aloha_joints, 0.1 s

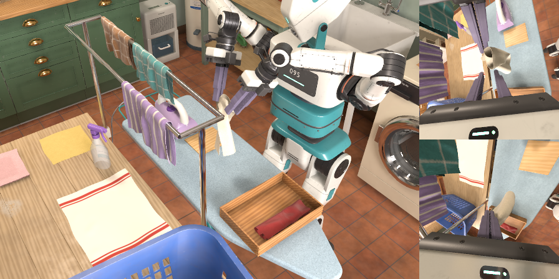R joints 144 36 -110 107 -63 66 159, 464 -74 1230, 43 27 -86, -90 8 -43, 2. L joints 146 27 -117 101 -50 55 143, 468 10 1228, 35 -40 -84, -90 8 -42, 30. Torso joints 397. Base. Camera 1276 843 2102, -49 -58 -66, -76 65 -1
[2.548, 0.477, -2.044, 1.771, -0.871, 0.955, 2.492, 0.24, 2.508, 0.627, -1.920, 1.873, -1.101, 1.160, 2.769, 0.02, 0.397, 0.000, 0.000, 0.000]

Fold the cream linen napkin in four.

[2.548, 0.477, -2.044, 1.771, -0.871, 0.955, 2.492, 0.24, 2.508, 0.627, -1.920, 1.873, -1.101, 1.160, 2.768, 0.02, 0.397, 0.000, 0.000, 0.000]
